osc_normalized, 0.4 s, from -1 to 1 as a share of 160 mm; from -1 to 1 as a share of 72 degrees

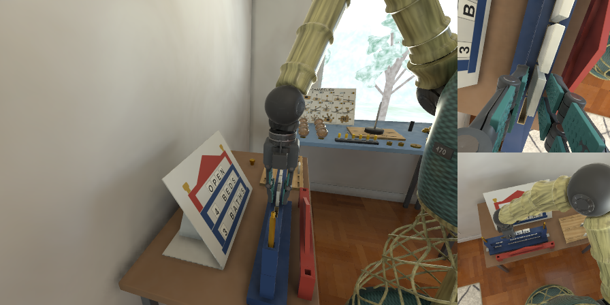R 611 79 190, -1 -1 -100, -99 15 1, 23. Camera 670 581 515, 13 -91 -39, -99 -13 -2

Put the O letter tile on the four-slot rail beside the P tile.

[0.002, -0.001, 0.035, 0.000, 0.000, 0.000, 0.46]
